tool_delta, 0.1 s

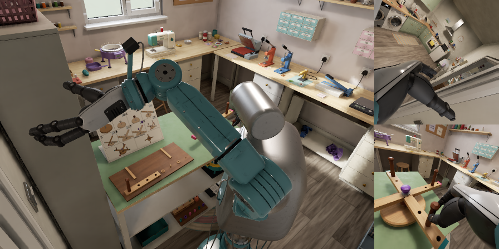R 356 951 1276, -39 91 15, 28 -4 96, 4, tips 15 33 124, 16 59 125, 7 45 63. L -247 253 375, -97 7 21, 18 -34 92, 96, tips 15 12 123, 21 -106 124, 4 -106 125. Base. Camera 1120, 2 60 80, 100 -3 0

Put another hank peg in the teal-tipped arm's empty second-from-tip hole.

R500500500500500500496t501503499i501495499m500500500 L500500500 B500500500
